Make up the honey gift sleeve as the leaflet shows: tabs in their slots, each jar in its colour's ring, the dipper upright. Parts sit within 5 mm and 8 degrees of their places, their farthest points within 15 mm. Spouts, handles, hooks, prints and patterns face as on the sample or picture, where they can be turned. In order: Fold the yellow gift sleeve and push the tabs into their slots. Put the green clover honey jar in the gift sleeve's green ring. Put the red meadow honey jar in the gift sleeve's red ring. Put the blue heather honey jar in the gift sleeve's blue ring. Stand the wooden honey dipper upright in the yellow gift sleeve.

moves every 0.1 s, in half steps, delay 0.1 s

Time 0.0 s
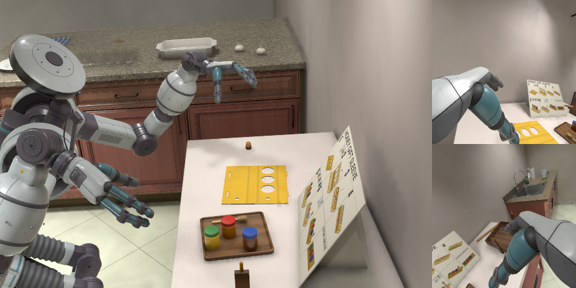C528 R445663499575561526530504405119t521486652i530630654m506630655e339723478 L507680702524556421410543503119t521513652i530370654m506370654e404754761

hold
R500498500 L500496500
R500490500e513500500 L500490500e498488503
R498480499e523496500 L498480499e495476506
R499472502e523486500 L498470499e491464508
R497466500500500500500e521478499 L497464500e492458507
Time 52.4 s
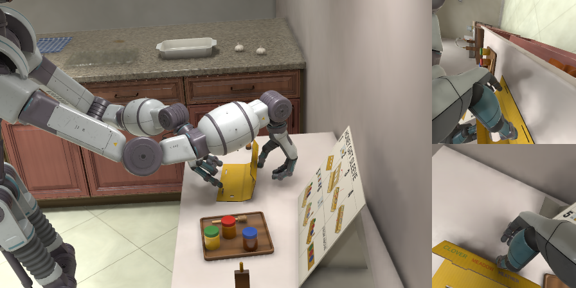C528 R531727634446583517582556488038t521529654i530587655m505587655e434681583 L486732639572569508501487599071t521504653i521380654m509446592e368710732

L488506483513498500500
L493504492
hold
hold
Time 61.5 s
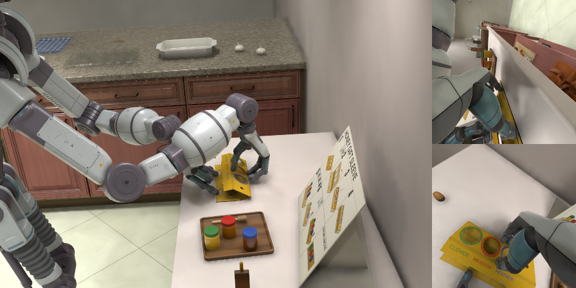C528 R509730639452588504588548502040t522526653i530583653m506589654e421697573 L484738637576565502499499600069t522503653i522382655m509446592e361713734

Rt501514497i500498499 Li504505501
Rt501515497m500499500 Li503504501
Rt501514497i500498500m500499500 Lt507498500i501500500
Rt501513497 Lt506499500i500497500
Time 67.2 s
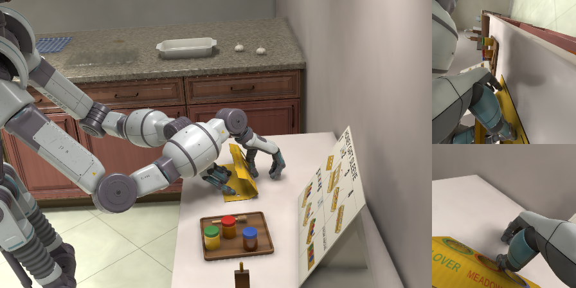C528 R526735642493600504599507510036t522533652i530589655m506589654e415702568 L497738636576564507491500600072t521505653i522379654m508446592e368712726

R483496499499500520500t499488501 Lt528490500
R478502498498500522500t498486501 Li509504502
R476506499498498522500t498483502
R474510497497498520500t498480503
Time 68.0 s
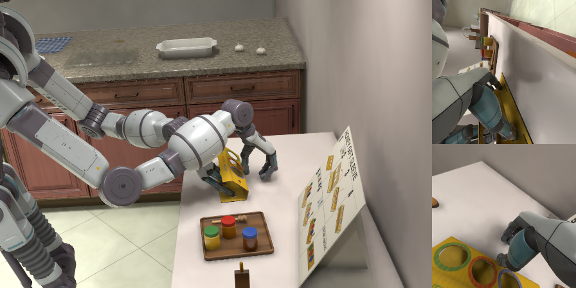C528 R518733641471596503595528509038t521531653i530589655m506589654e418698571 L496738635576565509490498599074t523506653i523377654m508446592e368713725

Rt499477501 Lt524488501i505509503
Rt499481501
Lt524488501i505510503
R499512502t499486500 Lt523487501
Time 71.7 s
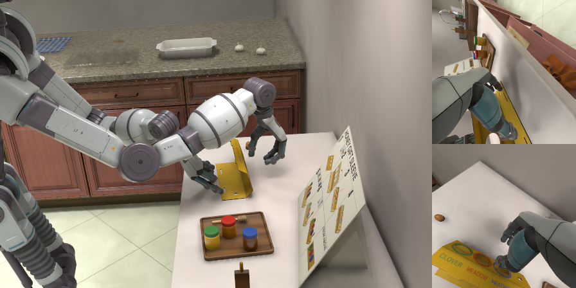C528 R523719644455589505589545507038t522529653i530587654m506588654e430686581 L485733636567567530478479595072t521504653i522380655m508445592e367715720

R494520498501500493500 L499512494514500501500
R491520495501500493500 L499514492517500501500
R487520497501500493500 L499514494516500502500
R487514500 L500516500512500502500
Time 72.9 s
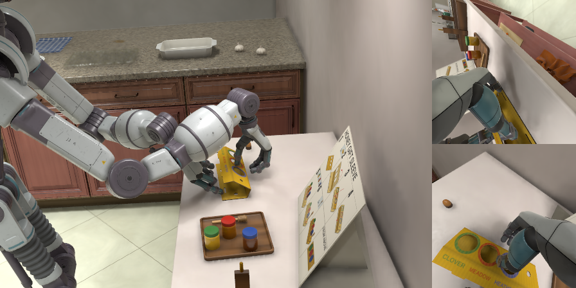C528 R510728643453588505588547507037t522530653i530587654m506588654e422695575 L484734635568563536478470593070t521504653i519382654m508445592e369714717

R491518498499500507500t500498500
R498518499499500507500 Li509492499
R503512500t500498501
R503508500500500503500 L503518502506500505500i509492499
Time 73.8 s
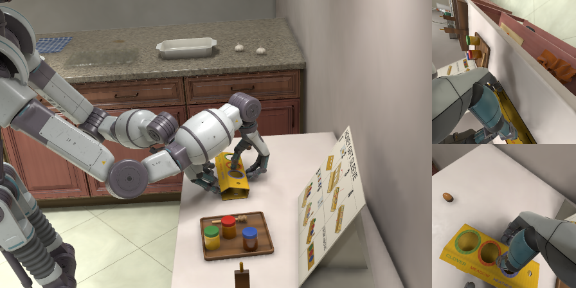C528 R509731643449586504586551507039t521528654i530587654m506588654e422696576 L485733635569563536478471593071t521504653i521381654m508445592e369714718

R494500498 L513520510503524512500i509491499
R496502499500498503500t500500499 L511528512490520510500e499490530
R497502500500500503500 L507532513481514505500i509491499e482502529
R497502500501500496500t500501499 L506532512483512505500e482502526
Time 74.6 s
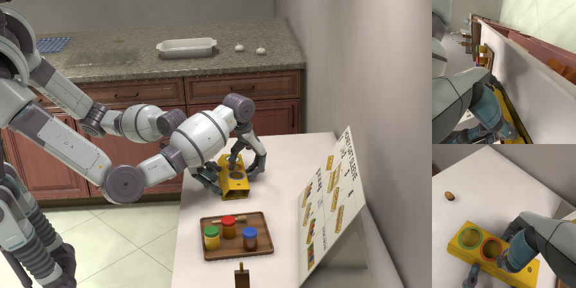C528 R507731642456590505590544508040t522529653i530589655m506589654e417700572 L488736638571569511496489599074t520504653i522375654m508445592e366713728

R486506499501500486500i500496500 L500526503499500502500t502500500i507500500
R484506498502500488500m500495499 L500526503499500502500i506501500
R483506499503500490500i501494499m500494499 Lt505499500i506502501
R483508499502500491500t500504500i500494499m500496499 Li505503501
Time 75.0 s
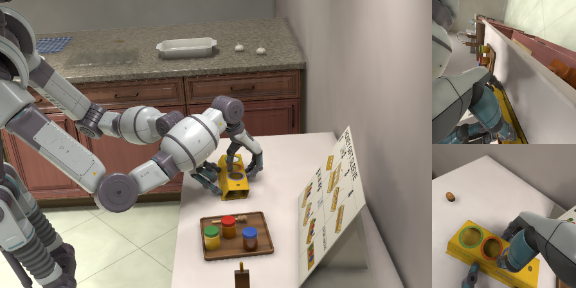C528 R505731642466594505594534508041t522529653i530590655m506590655e413703567 L487737637572569508494494600075t521505653i523375653m508445592e363714728

R487506500501500493500t500499500i500495499m500495499 Li505504502
Rt500499500i500494499 Li505504502
Ri500492499m500493499 Lt502497501i504505502
Ri500491499m500492499 L506522505503502502500i504506502
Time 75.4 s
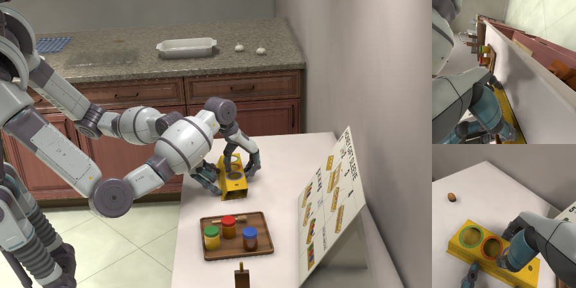C528 R504730642471595506595529508042t522530653i530592655m506592655e411704566 L487737637572569508494494600075t521506652i522376654m508445592e363714728

Rm500491498 Lt502496501
R493510502i500490499m500490498 Li504507502
R493510502500500503500t499499501i500489498m500490497
R494510501500500510500i500489498m500489497 Lt503495501i505508502
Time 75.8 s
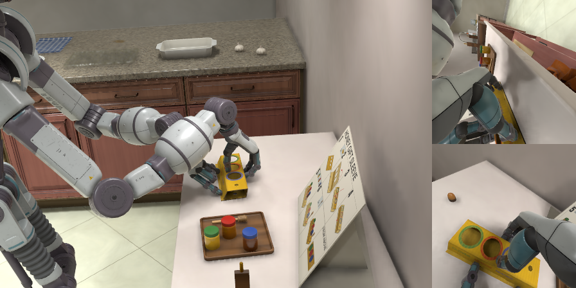C528 R504731642470595506595529508042t521529653i530591655m505591655e411704566 L486737637572569508494494600075t521506653i522376654m508445592e363714728

R494510501499498514500i500488497 Lt503494502
R492508501500498513500m501489497 L508520506505500504500i504509503
R487506500498500509500i499488498 Lt502493502
R484508500i499489498m501490498 L507520508506500502500i504510502
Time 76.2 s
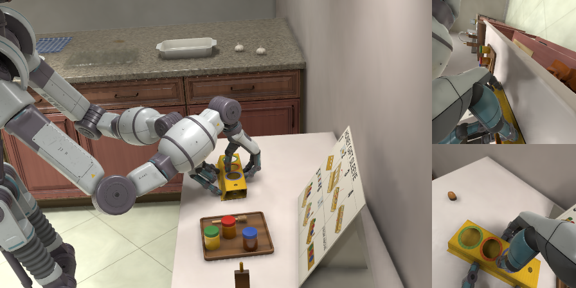C528 R504731642464593506593535508040t521528654i530588654m506588654e413703568 L486737637572569509493494600075t523506653i522377654m508445592e363715728

R483508502499500504500t500501499m500490498 Lt500493501
Li505511502
R487510500i500489498 Lt498493501
Rm500489498 Li505512503
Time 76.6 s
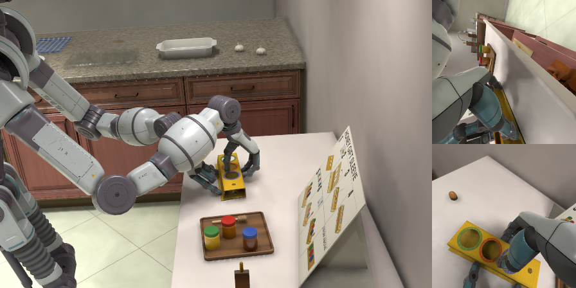C528 R503730642464593505593535508039t521529653i530588654m506588654e413703568 L486737637572569510493493600074t525505654i521377654m508445592e362715727

Lt496493501i504513503
Lt495494500i505513503
Li505514503
R487512500500500500500 L513518510506504502500t494494500
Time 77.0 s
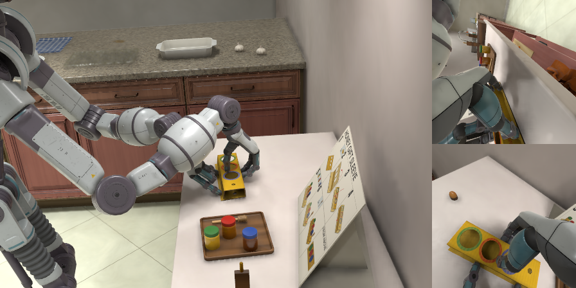C528 R503730642464593505593535508039t521529653i530587654m506588655e413703568 L486737637572569509493494600073t525504653i521377654m508445592e362715727

R487514500502500488500 L515518510505508504500t493494500i505515503
R487514500503500487500m500489497 L517518511505510504500
Ri499490498 L518520512505514504500t492493500
L521520512503516502500t491493501
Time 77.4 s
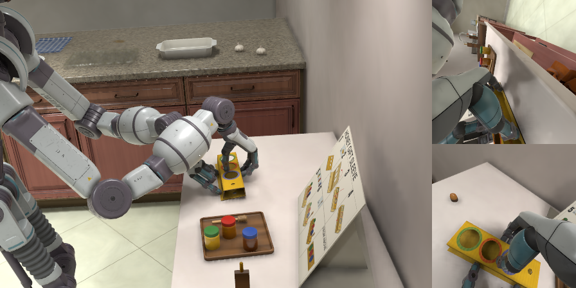C528 R502729642472596507596527509038t521528653i530587655m506587655e410705565 L486737637571570507496494600071t526505653i521383655m508445592e364713729

R494520501498500506500t501501501 L523522513503516502500t489492501
R493520502498500509500 L524522511503514502500t488493501i505508502
R493520502498500509500 Lt487493500i503506501
R490520503500500503500 Lt487493500i502504501
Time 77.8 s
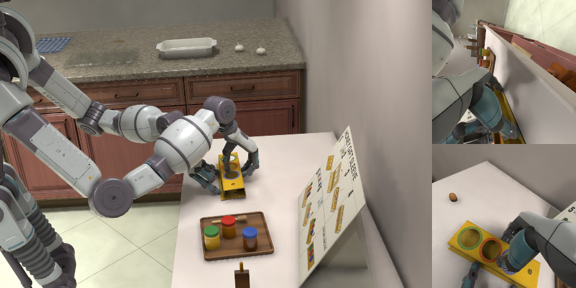C528 R503730642469595506595530508038t521529653i529588655m505588655e412704566 L486737637571570505499494600069t526504654i524385656m508445592e365712731

R488520503501500496500i500489498 Lt486493500i502503500
R485522503502500488500 Lt485493500i501503500
R486526502502500488500 Li501502500
R488530503502500488500t501499500 L524520509t484494499i501501500
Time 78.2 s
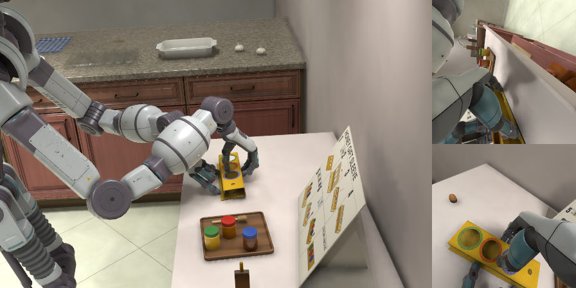C528 R503729642475597506597524508038t521529653i529588655m505588655e409705564 L486737637571570506499493600068t524503654i523384655m508445592e365712731

R490536503500500490500 Lt484494499
R490534503501500493500m501489496 Lt484495499i502500501
Ri501489497 Lt484496499i502500501
Lt484496498
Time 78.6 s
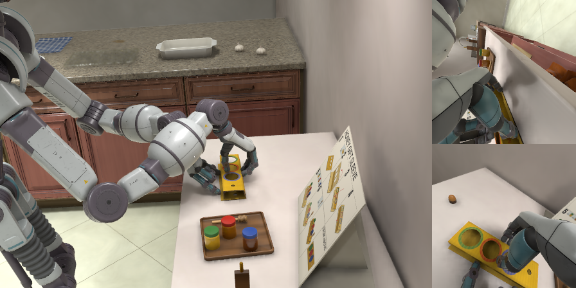C528 R503729642479598507598520508037t521529653i530587655m506586654e408707563 L486738638571570504500494600068t523502654i521383655m508445592e365712731

R490532503501498498500 Lt484497498i502499500
Rm500491497 Li502498500
Ri500491498m500492497
Rt501499501 Lt484497498i503497499
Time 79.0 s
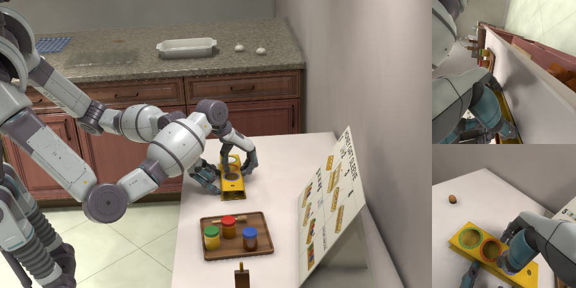C528 R503729641480598507598519508036t521529653i530586654m506586654e407707563 L486738638571570504500495600068t522502653i521383655m508445592e365712731

R492532504500500500500 L520514503t484498498
R498532503500506503500i499492499m500493498 L518512504504506498500i503496499
R502532501499510507500t502496501i499495499m500496498 L510510503504504498500t484498499
R504532501500508510500t502497501 L506506502501500498500t485499499
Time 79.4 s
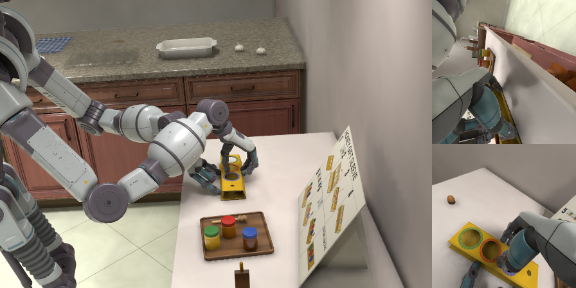C528 R503730642478597507598521505036t520527653i530583654m506584653e408707564 L486738638571570503500495600068t519502653i521381654m508445592e364712732

R506530499500504510500i500499500m501499500 L501500498500500500500t486498498i503499500
R506528499499502507500t504499501i500501500m500501501 L501496493497498500500t488499498
R504526501501500506500i500502500m500503501 L500492487496496499500t499500500i501503501
R499524502500500503500t504500500i500503500m500503501 L502494478496494499500t508497501i498506500
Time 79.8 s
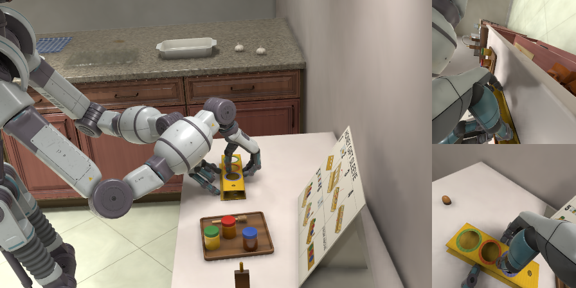C528 R505730641472596508596528503039t520525654i530584654m506584653e411705567 L485737637572570503496499600068t510501652i524380654m508445592e362714730

Ri500503501m500504501 L502496471497494500500t511496502i498507501
Rt504500500i500504501m500504501 L505500468500494500500t508484502i500517502m500500497
L507504472500494500500t503501500i499501500m500500501
Rt504499501 L505508481503496500500t501501499i499499499
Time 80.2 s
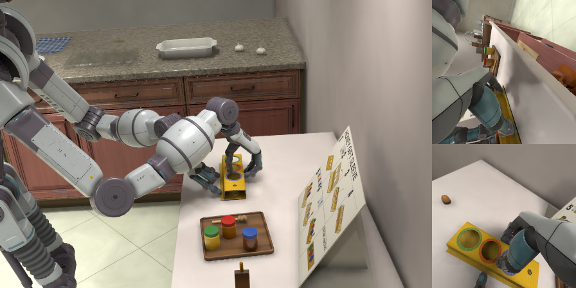C528 R506730641471595507596529503041t521527653i530588655m506589654e411704567 L486737631572570506492500600052t521492655i522394656m508445591e363716724

Ri500501500 L505510491504498501500t501500499i500499499m500500501
L504514495509502502500t501480500i501517500m500500497
Rt504496501 L504516498512504502500t502465497i503533497m500501496
L507516501513506500500t500505499i500495499m500500501
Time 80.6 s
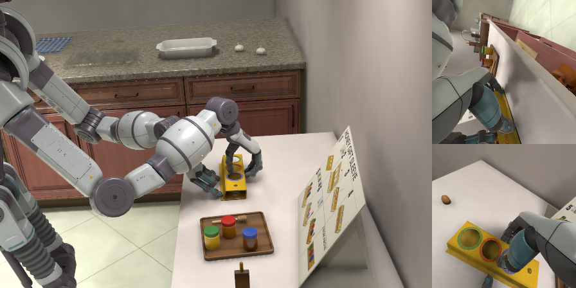C528 R505730641471595507596529503040t521530653i530589655m506589654e411704567 L486737629572569508493495600034t522478654i521402655m508446590e364716722

Rt504494501 L506520505512506502500i500485499
Li500476499
Rt503496501 Li501480499m500500501
Lt500503500i503487499
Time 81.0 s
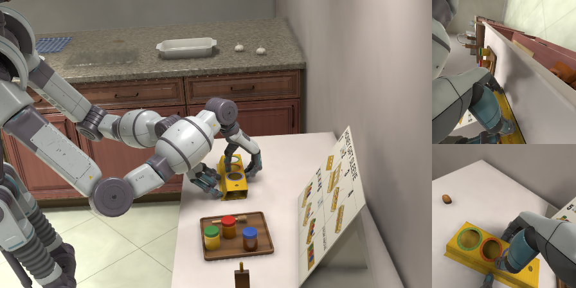C528 R505731642471595507596529503046t522524654i530590655m506590654e411705567 L487737631572568508496493600056t522494653i519390654m508445593e366714723

Ri500499500
Rt502500500m500499500
Li505491499
R497518500500500500500t501501500m500498500 L505518497506504502500i505492500
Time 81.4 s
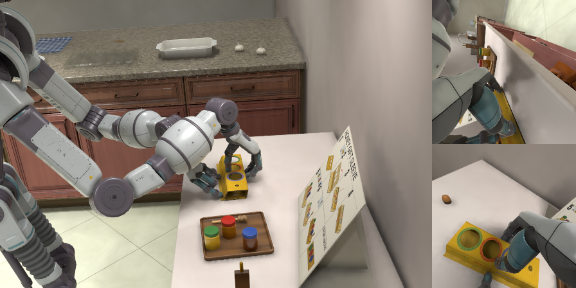C528 R505731642471595508596529503045t522525653i530590655m506590654e411705567 L487738631572568508496493600060t521496653i519385654m508446593e366714723

R499516502500500503500t500503500i500497500m500499500 L507518498505508504500i506494500
R499514502501500506500t500508499i500494499m500497499 L507516501506510505500i506495501
R497512500499500507500t500512498i500491498m500495499 L509516502506510505500i507497501
R497508500500500510500 L507516501508508503500t498497500i506498501
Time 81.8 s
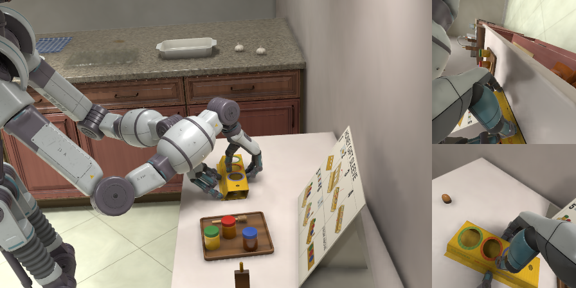C528 R505731642467594507595532503043t522528653i530590655m506591655e412704568 L487737630572569505500492600063t524497653i520383654m508446593e367713725

R496506499500500513500t500509498m500495499 L508518499509506505500t498491500i503508501m500500499
R493504499500500513500t500503499i500493499m500496499 L508518499t497483500i502519501m500500496
R488504498500500510500t499498500i500495499m500497499 L507518501510504503500t497473500i503529501
R486506499499500507500t499491502i500499500m500498500 Lt497473500i504528501m500500496
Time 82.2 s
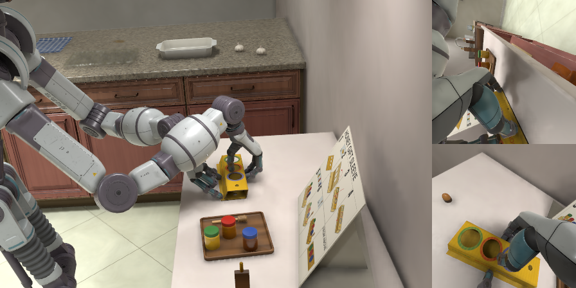C528 R505731641461592507592539503037t522535651i530591655m506592655e414702570 L487737630572569507501490599052t526491653i519391655m508445590e369712725

R486508499 L508520503t496485500i503517500m500500496
Rm500495500 Lt495500500i502505500m500500496
R492510501i499494499m500493499 Lt495507500i501498500m500500496
Ri499493500m499492499 L508520506t495509500i501495500m500500496
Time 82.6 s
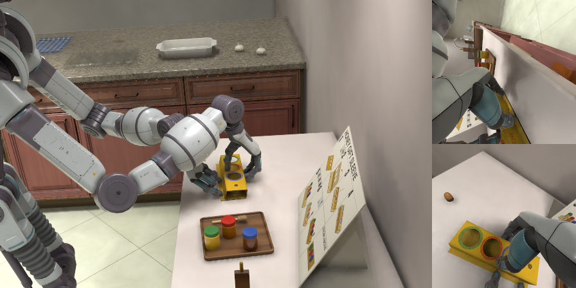C528 R504730642461592507592539503047t521527653i530594655m506595655e414703570 L487737629572569506501489599035t526479654i521401655m508445585e369712725

Ri499492499m499491498 Lt495511500i501493500m501500496
Rm500490498 Lt495512500i501492500
Ri500492499m500490498 Lt495512500i501492500m500500501
Ri500492499m500489498 L509520505508504503500t495512500i501491500m500500503
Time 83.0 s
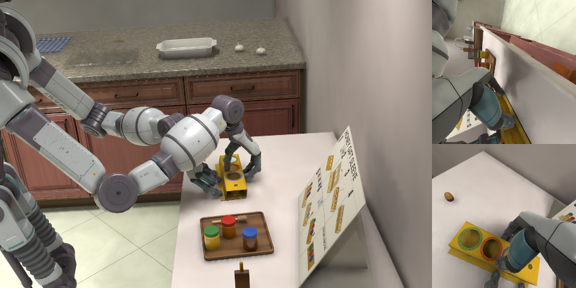C528 R503731642461592507592539503046t521527653i530592655m506593655e414703570 L487737630572569506501489599038t527481653i521400655m509445582e369712725

R491508498498500506500i500492499m500489498 L511520506508508503500t495512500m500500505
R491508498498500509500i500492499m500489498 L511520506510510503500m500500504
R491508498498500509500i500491499m500488498 L512520504515508504500t493512500i501490500m500500504
R491510498498502509500 L510520503519506505500m500500503
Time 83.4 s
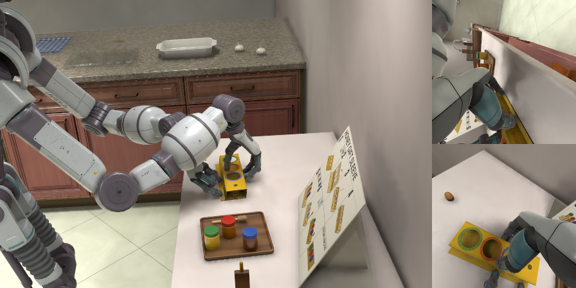C528 R503730642459591507591541504045t521527653i530591655m506592655e415702571 L488736629572570506505486599039t531482653i521400654m509445587e372710725

R491510498498502509500m500487497 L510518500519506505500m500500503
R492512497498500509500i499491499 L510520500520504503500
R493510499499500507500 L510520500520504503500t489510500
Rm501488497 L512520502519504502500m500500501
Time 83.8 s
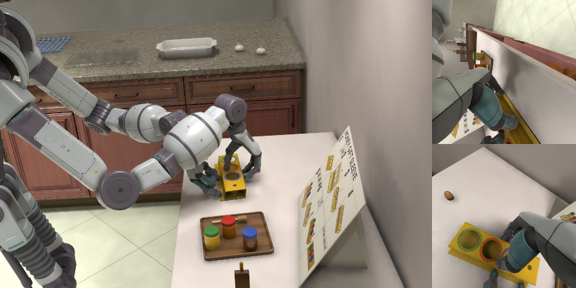C528 R503730642456590507590543503043t521526653i530589655m505590655e416701571 L487735629570570511505479598044t533487654i520398654m509446590e375708724

Ri500493498
hold
Rm500488497
hold
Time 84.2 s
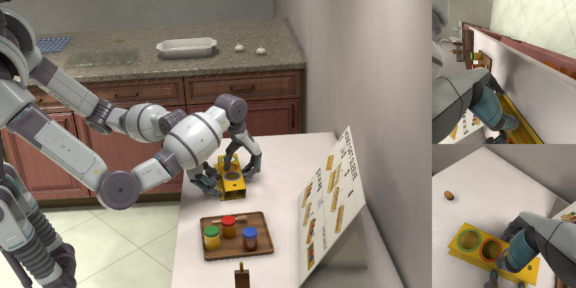C528 R503730642456590507590544503042t521527653i530588654m506590654e416701572 L487735629570570513505476597045t534488654i520399654m509446590e376708723

hold
R496510499 L506522505504498498500m500500501
R500508500t500499500i499496499m500490497 L501520506499490494500
R503506500t500495500i499501500m500495498 L498518506497486495500
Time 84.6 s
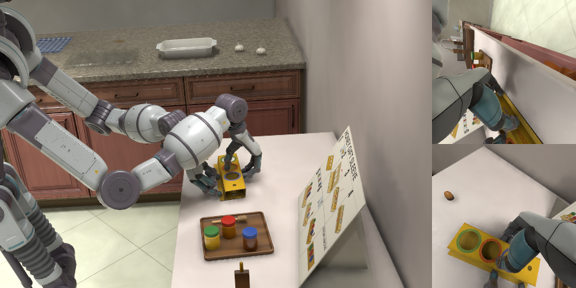C528 R504731642456589507590544503040t521526653i530586654m506587654e416701572 L487735629571569514501479598046t530489654i520398654m509446591e373710723

R504502498t500492500i500508501m500502499 L497512508492484497500t493506499
R506494499t500490500i500514501m500508500 L494506513488486498500t495506500i501491501
R504486498500500500500t500489500i500516501m499515501 L491502524483488499500t498508500i501489501m500500501
R502478491500500487500t500488500i500515500m500518501 L487496533483492499500t499509500i501489500e457516522
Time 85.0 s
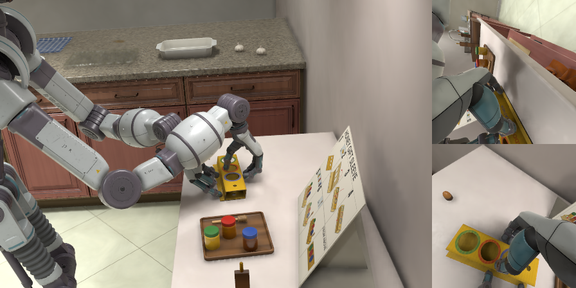C528 R505729641455589507589545503060t521516653i529599655m506594653e417700572 L486736631571569514491488599060t522497654i521387655m509446592e366714723

R497476478501498473500t500488500i500513500m500517501 L483496538484496500500t500507499i500493499m500500501e461510530
R493480467503496464500t500490500i501509500m500513501 L485502544490500500500e466502539
R491482463504496463500m500507500 L492502552493500499500t500502500
R490492461504496470500i500502500 L496506556496500499500i500499500
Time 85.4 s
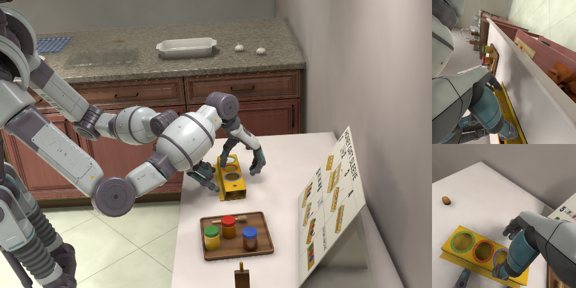C528 R505724636476597507597524505089t521503654i530612655m506612655e410704562 L483735640571569510490497599071t521504653i521380654m509446592e360715731

R490500461501498476500 L499508553
R488506460502498478500 L500508538
R487510459502498478500 L501506524
R484514456503498480500 L498506509
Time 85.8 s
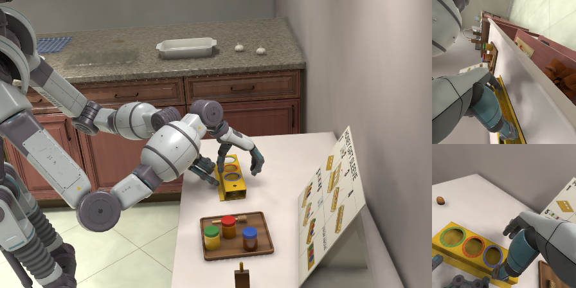C528 R503724629492599508599507507090t521502653i530613655m506613654e401708551 L483735648572569509490498599071t521504653i521380654m509446592e357713737

R485512455503498480500
R485512458502498478500e446508439
R487510462502498478500 L500502500
R490508474501498486500
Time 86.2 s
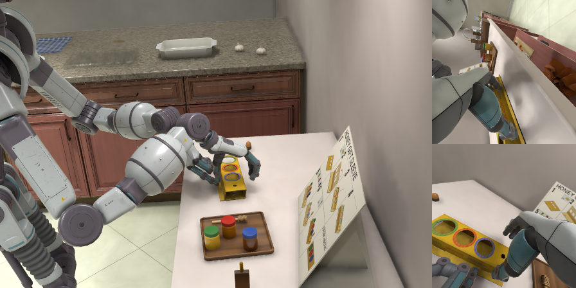C528 R501725620507599509599492509090t521502653i530613655m506613654e390710539 L483736649572569509490498599071t521504653i521380654m509446592e357713738

hold
hold
hold
R500504500
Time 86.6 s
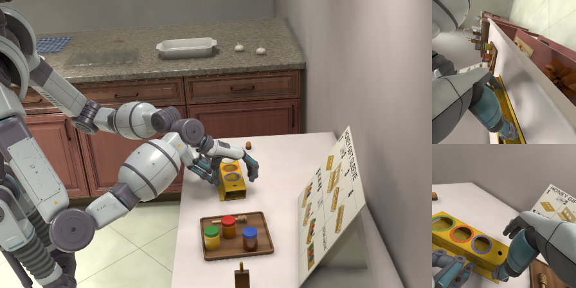C528 R501725619510599510599489509090t521502653i530613655m506613654e388710537 L483736649571569509490498599071t521504653i521380654m509446592e357713738

hold
hold
R498500499 L500500500
R500498500
L500498500
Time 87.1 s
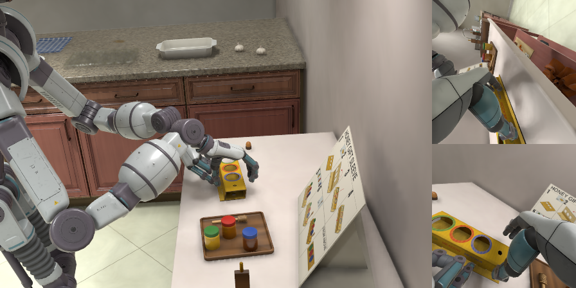C528 R501725619510599510599489509090t521502653i530613655m506613654e388710537 L483735649571569509490498599071t521504653i521380654m509446592e357713738

hold
hold
hold
R498520499t500502500i500498500m500498500 L502504501500498500500
R498536499500498500500t500506500i500497500m500497500 L503508500
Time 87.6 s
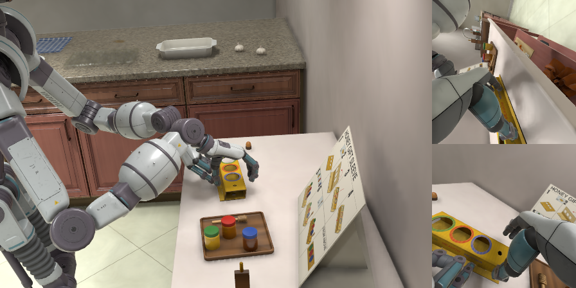C528 R501726619510599510599489509090t521503653i530613655m506613654e388710537 L483735649571569509489498599071t521504653i521380654m509446592e357713738

R496546499t501500500i500500499m500499500 L503514500502498501500
R500536500t500503500i500498500m500498500 L501516498
R500530500t500499500i500501500m500501500 L501518498504500501500
R500524500i500497500m500498500 L498524499504500501500
